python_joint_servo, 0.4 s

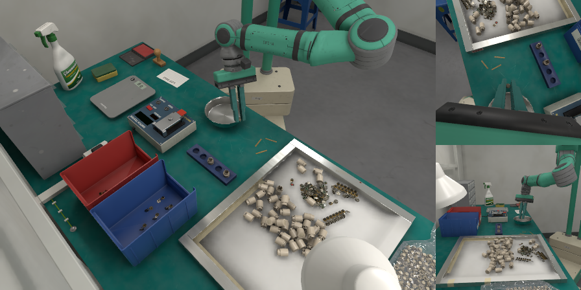R joints -27 80 117 145 134 101 -138, 391 -148 84, 39 12 -91, 30 -95 0, 12. Camera 1133 -207 812, -65 -2 -76, 0 100 -2
arm.servo_j([-0.476, 1.396, 2.041, 2.528, 2.333, 1.769, -2.415])
arm.gripper.move(0.012)

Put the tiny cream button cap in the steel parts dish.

arm.servo_j([-0.266, 1.315, 2.088, 2.493, 2.328, 1.822, -2.618])
arm.gripper.move(0.009)
